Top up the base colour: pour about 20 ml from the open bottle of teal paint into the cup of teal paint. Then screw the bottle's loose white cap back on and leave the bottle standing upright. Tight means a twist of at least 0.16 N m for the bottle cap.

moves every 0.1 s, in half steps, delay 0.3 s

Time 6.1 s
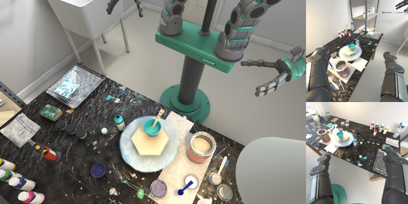C556 R469608450485552416401491512126t500425646i512574647m488574647e530540527 L586616354404529500503513599126t500575645i512426647m488426647e673571409

hold
R497504494500498500500t500506500i500494500m500494500
R494510489500496500500t500512500i500489500m500489500
R487518476501492499500i500489500m500489500
R481528460503488497500t500510499i500490499m500490499
R472540446503482497500t500507500i500489500m500489500e408506455
R467550435501478496500t500506500i500489500m500489500e389514438
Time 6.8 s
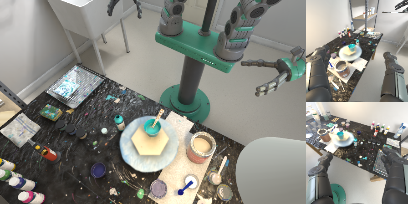C556 R468610448487553416401491510115t500433646i512566647m488566647e528540527 L586616354404529500503513599126t500575645i512426647m488426647e673571409

R465556428503474494500t500505500i500488500m500488500
R462558425504474496500t500506500i500491500m500491500
R461556426503476497500t500507500i500496500m500496500
R462560425501478496500t500508500i500497500m500497500
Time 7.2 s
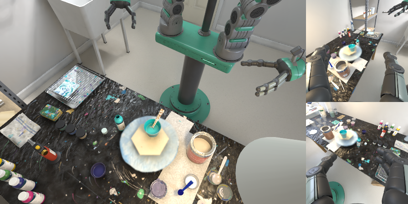C556 R462619436501555416400495495094t500442646i512553647m488553647e509541519 L586616354404529499503513599126t500575645i512426647m488426647e673571409

R462558425501476496500t500499500i500498500m500498500
R462564425501476496500t500507500i500490499m500490499e400556419
R461566426499476499500t500501500i500499500m500499500e405564420
R461572426499478499500t500506500i500497500m500497500
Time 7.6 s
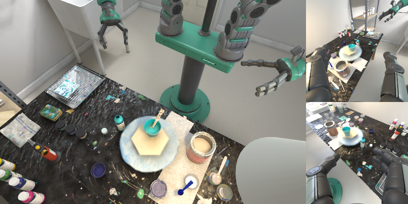C556 R455631420519557420403498476080t500450646i512547647m488547647e484548504 L586616354404529499503513599126t500575645i512426647m488426647e673571409

R462572428496478499500t500501499i500504500m500504500
R464570429496478499500t500501500
R464572432497480500500
R464570432497480500500
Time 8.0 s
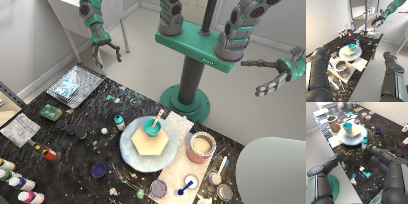C556 R447646404534557425409501459073t500453646i512543647m488543647e463561486 L586616354404529499503513599126t500575645i512426647m488426647e673571409

R467568435494482500500
R471568436493484499500
R479570436494486497500
R491570439493488496500
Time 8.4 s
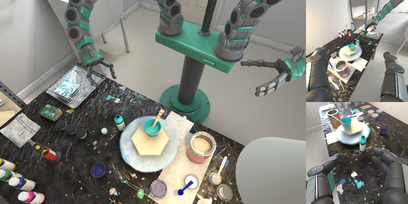C556 R441661389547555431417501444075t500453646i512545646m488545646e446579472 L586616354404529499503513599126t500575645i512426647m488426647e673571409

R502566445489492494500
R512560452490496493500
R519548462490500493500
R520536475492500494500
